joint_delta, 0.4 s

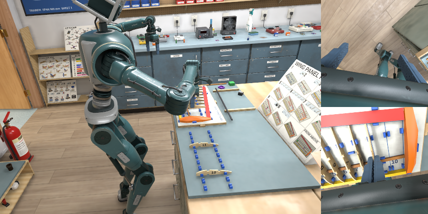R joints 64 47 -71 114 -106 97 73, 406 -186 69, 0 -1 -100, -17 -98 1, 2. L joints 95 93 -83 115 -86 101 -134, 333 445 193, 0 1 -100, 40 -92 -1, 110. Torso joints 425. Base. Camera 60 -1142 637, 16 86 -49, 97 -22 -6

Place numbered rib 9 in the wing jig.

R497500498499496496498498 B500500500
